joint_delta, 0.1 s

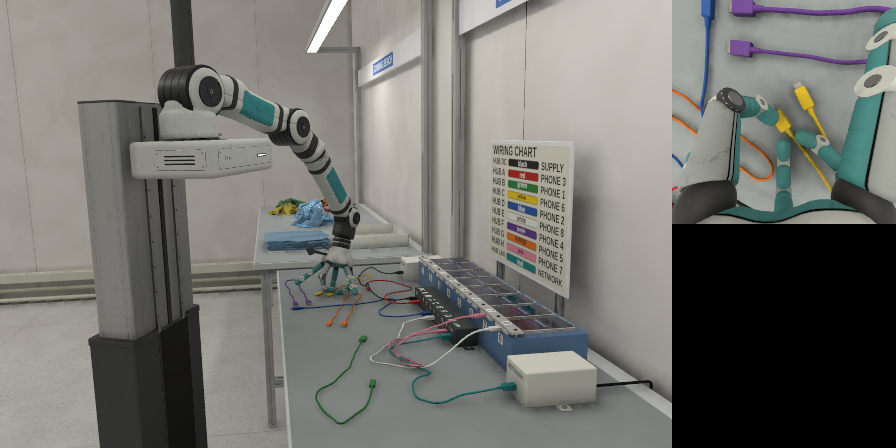R joints -72 96 45 1 61 2, 222 512 859, -14 -36 -92, 32 86 -38, 29, tips 0 -23 133, 113 -36 129, 13 18 132, -14 18 132, -113 -36 129. Torso joints 995. Base. Camera 730 -1177 1366, -27 95 -16, 96 27 -3

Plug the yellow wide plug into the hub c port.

R494504496484504477501t500501500i500500500m501500501r500500500 B500500500
